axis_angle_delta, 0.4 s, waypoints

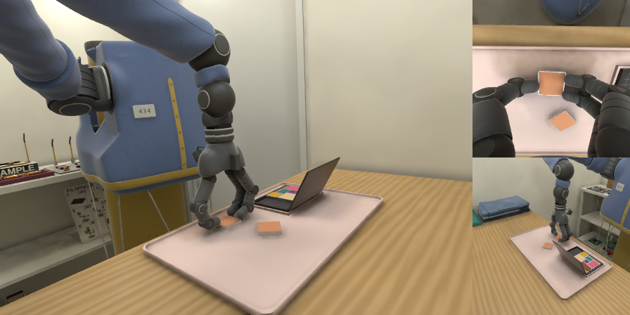R 558 -28 14, -1 0 -100, -18 98 0, 39, tips 0 -31 159, 15 30 160, -15 30 160. Camera 1055 -328 260, -81 55 -18, 57 82 -7

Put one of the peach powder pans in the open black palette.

position: -0.2 0.3 1.6; gripper: 2.4; thumb: 0.0 0.4 -0.2; index: 0.0 -0.2 -0.1; middle: 0.0 -0.2 -0.1
